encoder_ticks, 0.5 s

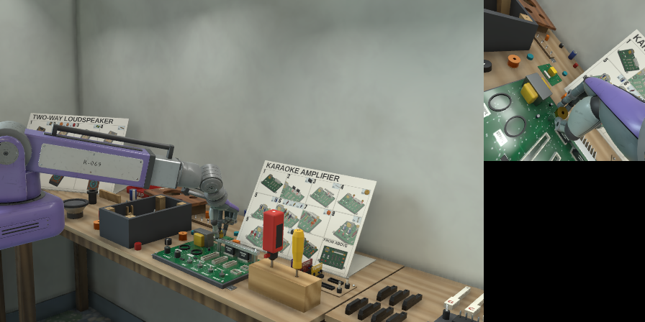R joints 27 78 57 32 -57 -61, 613 -185 76, -1 1 -100, 93 36 -1, 17, tips 15 30 121, 23 62 123, 6 63 123, -8 29 70, -16 30 60. Torso joints 690. Base. Camera -519 -1331 646, 72 67 -21, 69 -73 3
2358,2935,57,2417,1404,1354,17,15,30,121,23,62,123,6,63,123,-8,29,70,-16,30,60,690,0,0,2048

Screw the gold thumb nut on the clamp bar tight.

2274,2922,14,2056,1595,2040,2,16,42,117,22,54,121,6,54,119,-8,28,65,-17,31,57,690,0,0,2048
